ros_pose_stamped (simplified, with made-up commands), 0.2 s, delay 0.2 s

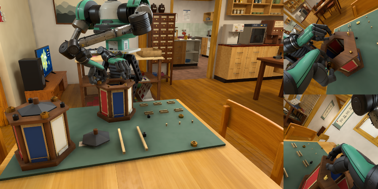R 273 251 215, 16 47 -87, 29 82 50, 14, tips 15 33 125, 24 62 125, 6 62 125, -10 40 66, -21 39 60. L 393 155 192, 0 -1 -100, 94 -35 0, 12, tips 17 -28 106, 17 -65 108, 6 -45 63, -10 -41 57, -22 -41 52. Base. Camera 1122 775 468, -84 -42 -34, -45 89 0
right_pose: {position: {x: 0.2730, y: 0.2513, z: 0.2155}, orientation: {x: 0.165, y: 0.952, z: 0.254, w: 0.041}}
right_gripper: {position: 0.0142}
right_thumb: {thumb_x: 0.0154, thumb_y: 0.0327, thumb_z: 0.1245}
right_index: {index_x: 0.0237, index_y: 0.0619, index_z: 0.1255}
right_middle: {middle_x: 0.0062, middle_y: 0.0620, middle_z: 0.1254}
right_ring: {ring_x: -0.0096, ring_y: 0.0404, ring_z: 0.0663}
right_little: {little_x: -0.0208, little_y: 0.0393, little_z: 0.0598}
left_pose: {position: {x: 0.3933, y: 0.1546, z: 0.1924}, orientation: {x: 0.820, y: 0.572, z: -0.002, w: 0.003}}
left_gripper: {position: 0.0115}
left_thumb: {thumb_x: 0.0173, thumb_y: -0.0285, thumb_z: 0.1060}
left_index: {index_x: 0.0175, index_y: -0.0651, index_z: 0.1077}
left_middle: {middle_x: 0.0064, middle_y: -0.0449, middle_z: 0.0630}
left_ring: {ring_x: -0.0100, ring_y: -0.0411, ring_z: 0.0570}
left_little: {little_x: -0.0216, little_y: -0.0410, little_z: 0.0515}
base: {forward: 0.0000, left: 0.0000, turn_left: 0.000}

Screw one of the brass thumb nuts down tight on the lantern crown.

right_pose: {position: {x: 0.2746, y: 0.2501, z: 0.2073}, orientation: {x: 0.167, y: 0.953, z: 0.249, w: 0.041}}
right_gripper: {position: 0.0313}
right_thumb: {thumb_x: 0.0124, thumb_y: 0.0157, thumb_z: 0.1265}
right_index: {index_x: 0.0238, index_y: 0.0620, index_z: 0.1255}
right_middle: {middle_x: 0.0062, middle_y: 0.0621, middle_z: 0.1254}
right_ring: {ring_x: -0.0097, ring_y: 0.0406, ring_z: 0.0662}
right_little: {little_x: -0.0213, little_y: 0.0388, little_z: 0.0596}
left_pose: {position: {x: 0.3932, y: 0.1557, z: 0.1924}, orientation: {x: 0.925, y: 0.380, z: -0.001, w: 0.000}}
left_gripper: {position: 0.0000}
left_thumb: {thumb_x: 0.0181, thumb_y: -0.0384, thumb_z: 0.1020}
left_index: {index_x: 0.0196, index_y: -0.0521, index_z: 0.1028}
left_middle: {middle_x: 0.0065, middle_y: -0.0450, middle_z: 0.0629}
left_ring: {ring_x: -0.0102, ring_y: -0.0428, ring_z: 0.0558}
left_little: {little_x: -0.0212, little_y: -0.0410, little_z: 0.0513}
